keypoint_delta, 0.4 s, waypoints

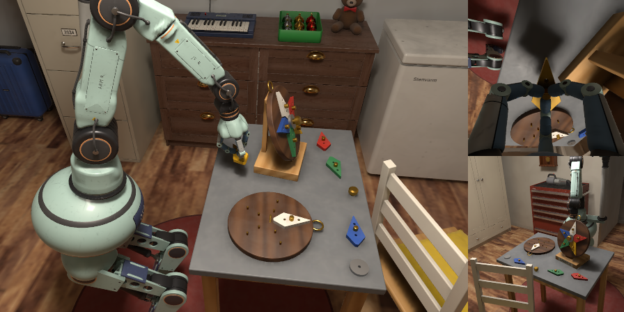R 12 746 914, 17 98 2, 97 -17 -17, 9, tips 0 -12 132, 11 6 132, -11 6 132. Base. Camera 828, 0 64 77, 100 0 0

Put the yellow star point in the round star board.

R496484408545492482523491510t500505497i491496494m510495493
